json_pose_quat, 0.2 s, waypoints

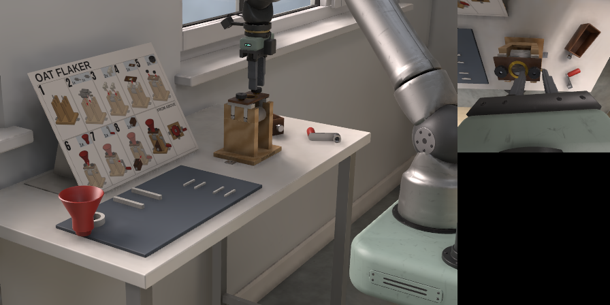R 605 -265 179, -1 0 -100, 13 -99 0, 35. Camera -352 1343 647, 51 -79 -33, -84 -55 1
{"arm": {"position": [0.605, -0.265, 0.179], "rotation": [0.001, 0.998, 0.063, -0.003], "gripper": 0.035}}

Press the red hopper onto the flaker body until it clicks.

{"arm": {"position": [0.605, -0.248, 0.200], "rotation": [-0.006, 0.997, 0.079, 0.000], "gripper": 0.034}}
